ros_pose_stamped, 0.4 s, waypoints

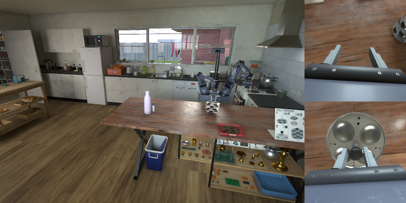R 601 -108 174, 0 0 -100, -9 -100 0, 39. L 512 290 295, 57 -19 -80, -31 -95 0, 70. Base. Camera 2734 -516 894, -92 -17 -34, -18 98 0
right_pose: {position: {x: 0.6015, y: -0.1080, z: 0.1742}, orientation: {x: -0.999, y: 0.045, z: -0.002, w: 0.000}}
right_gripper: {position: 0.0390}
left_pose: {position: {x: 0.5117, y: 0.2904, z: 0.2948}, orientation: {x: 0.937, y: -0.149, z: 0.313, w: 0.051}}
left_gripper: {position: 0.0703}
base: {forward: 0.0000, left: 0.0000, turn_left: 0.000}

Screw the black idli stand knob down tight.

right_pose: {position: {x: 0.6011, y: -0.1086, z: 0.1745}, orientation: {x: -0.999, y: 0.047, z: 0.000, w: -0.001}}
right_gripper: {position: 0.0000}
left_pose: {position: {x: 0.5118, y: 0.2904, z: 0.2947}, orientation: {x: 0.937, y: -0.148, z: 0.313, w: 0.051}}
